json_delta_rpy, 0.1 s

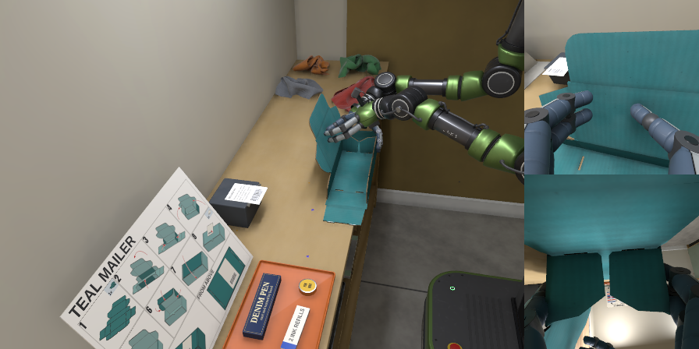R 520 -101 899, -5 84 -54, -100 -5 1, 115, tips 0 -74 145, 12 58 147, -12 58 150. L 590 26 1018, 87 23 -45, 16 -97 -18, 43, tips 0 31 145, 12 -30 146, -12 -30 146. Base. Camera 388 1133 1674, 30 -76 -58, -95 -30 -10

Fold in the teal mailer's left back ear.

{"right": {"grip": 0.80}, "left": {"grip": 0.38}}
